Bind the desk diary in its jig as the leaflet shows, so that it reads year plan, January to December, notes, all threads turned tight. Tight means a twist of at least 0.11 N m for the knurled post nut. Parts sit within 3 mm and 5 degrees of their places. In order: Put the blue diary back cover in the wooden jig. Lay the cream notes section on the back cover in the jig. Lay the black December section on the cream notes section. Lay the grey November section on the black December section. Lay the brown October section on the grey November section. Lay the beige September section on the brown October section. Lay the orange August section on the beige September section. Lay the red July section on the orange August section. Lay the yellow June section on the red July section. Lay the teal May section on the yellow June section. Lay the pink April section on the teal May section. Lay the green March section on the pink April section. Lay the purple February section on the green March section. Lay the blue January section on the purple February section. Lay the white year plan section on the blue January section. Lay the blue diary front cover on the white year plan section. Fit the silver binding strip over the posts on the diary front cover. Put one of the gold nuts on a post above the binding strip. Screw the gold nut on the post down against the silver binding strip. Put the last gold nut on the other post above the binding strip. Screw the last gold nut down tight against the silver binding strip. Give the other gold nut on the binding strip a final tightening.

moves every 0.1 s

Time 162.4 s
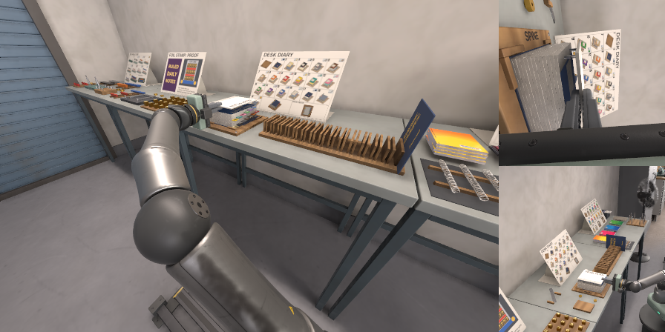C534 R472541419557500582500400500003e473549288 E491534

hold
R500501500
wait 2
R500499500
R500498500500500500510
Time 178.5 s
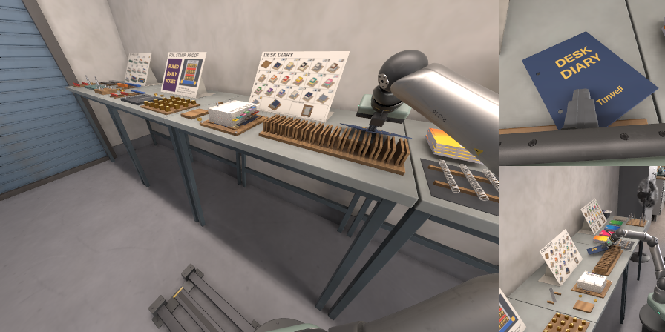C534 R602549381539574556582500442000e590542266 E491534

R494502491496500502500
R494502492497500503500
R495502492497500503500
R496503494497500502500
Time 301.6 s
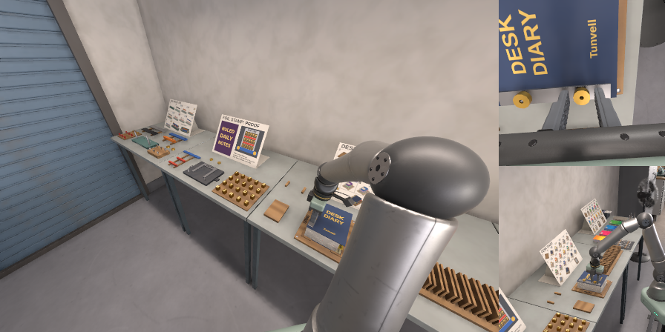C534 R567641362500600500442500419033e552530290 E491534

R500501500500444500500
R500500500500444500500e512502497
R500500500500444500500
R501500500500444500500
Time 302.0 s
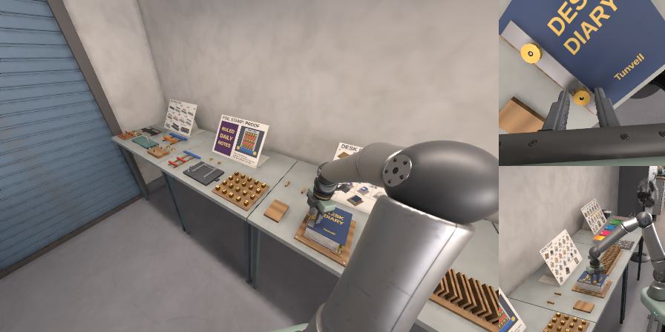C534 R567641362500600500533500406033e557531289 E491534

R500500500500446500500
R500500500500454500500
R500500500500465500500
R500500500501480500500
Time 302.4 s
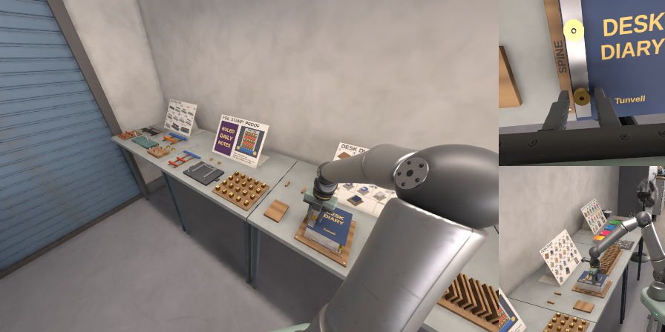C534 R567641362500600499580500440033e560532288 E491534

hold
hold
hold
R500500500500516500479
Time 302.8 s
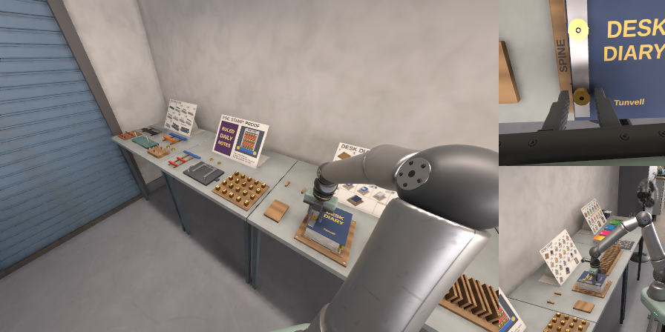C534 R567641362500600500582500442033e560532287 E491534

R500500500500532500500
R499500500500544500500
R500500500500552500500
R500500500500555500500
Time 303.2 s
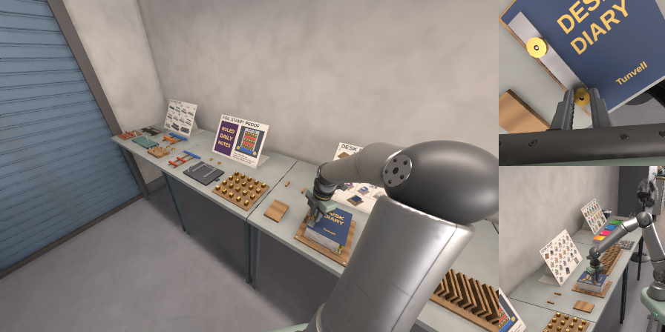C534 R567641362500600500525500403020e557531289 E491534

R500500500500555500500
R500500500500555501500
R500500500500556501500
R500500500500556500500
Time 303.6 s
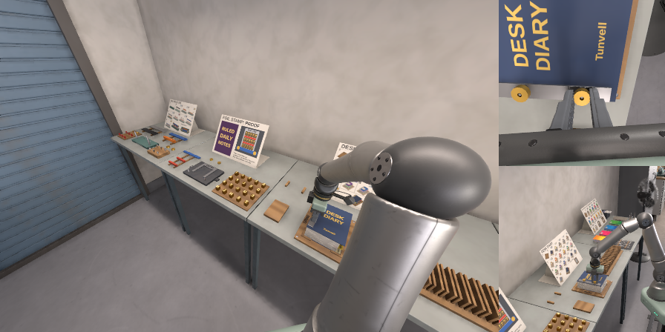C534 R567641362500600500444500417020e552530290 E491534

R500500500499555500500
R500500500499555500500
R500500500500555500500
R500500500500556500500
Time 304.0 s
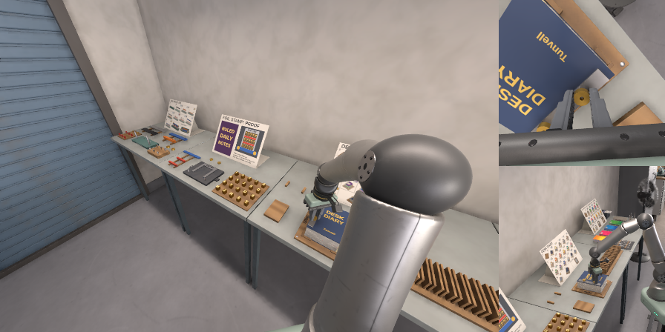C534 R567641362500600500403500477020e549530291 E491534

R500500500500556500500e496500501
R500500500500555500500
R500500500500555500500
R500500500500555500500
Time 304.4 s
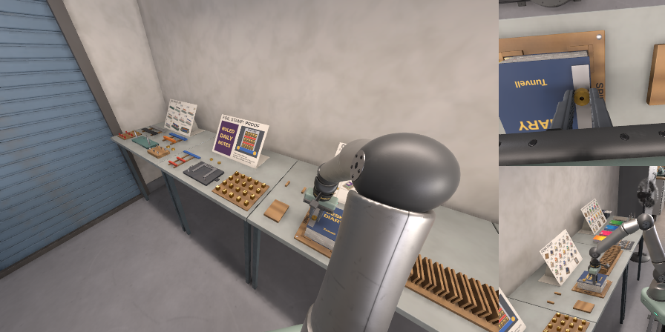C534 R567641362500600500425500566020e546530292 E491534

R500500500500555500500
R500500500500556500500
R500500500500556500500
R500500500500555500500
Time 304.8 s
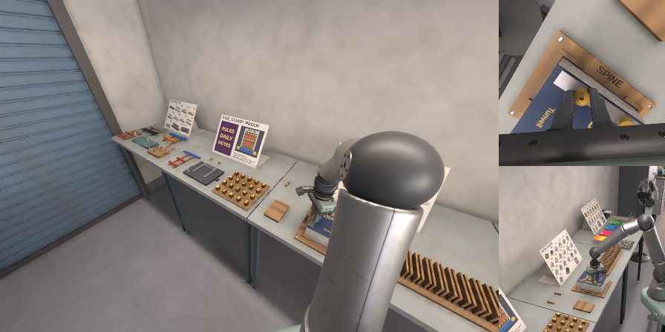C534 R567641362500600500500500600020e543530293 E491534

R500500500500555500500
R500500500500556500500
R500500500500556500500
R500500500500555500500
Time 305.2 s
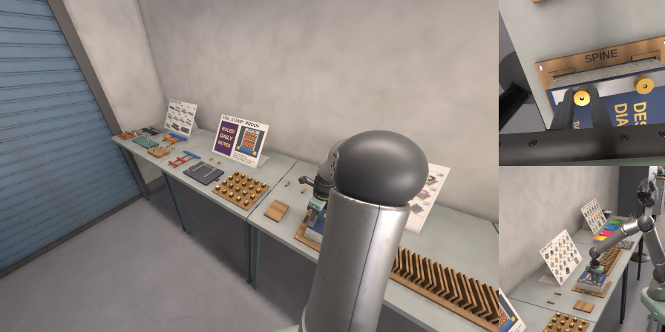C534 R567641362500600500575500566020e540530294 E491534

R500500500500554500500e497500501
R500500500500546500500
R500500500500536500500
R500500500500522500500
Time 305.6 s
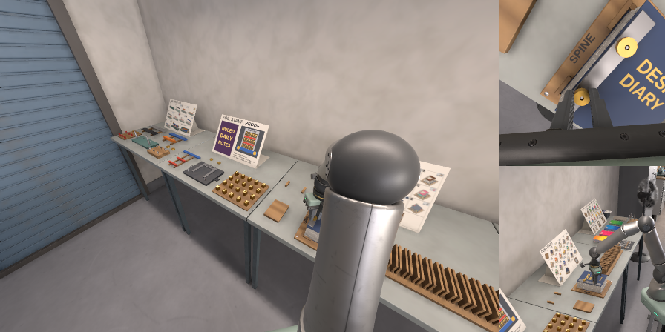C534 R567641362500600500599500513020e538530295 E491534

R500500500500510500500
hold
hold
R500500500500485500513
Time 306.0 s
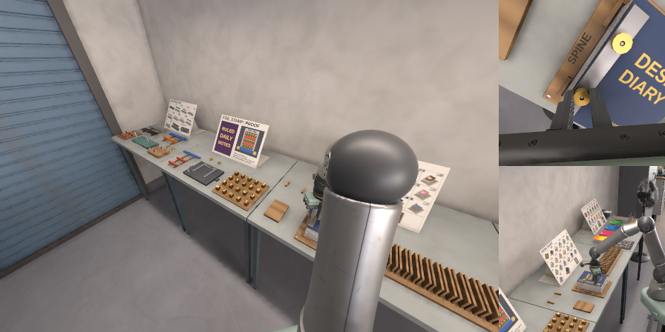C534 R567641362500600500600500507021e538530295 E491534

R500500500500468500500
R500500500500455500500
R500500500500448500500
R500500500500445500500
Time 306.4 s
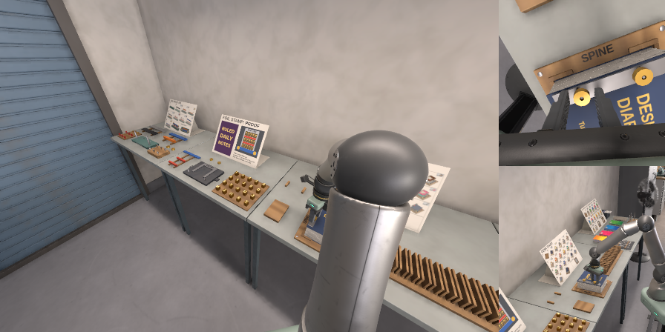C534 R567641362500600500578500563033e540530294 E491534

R500500500500444500500
R500500500500444500500
R500500500500444500500
R500500500500444500500
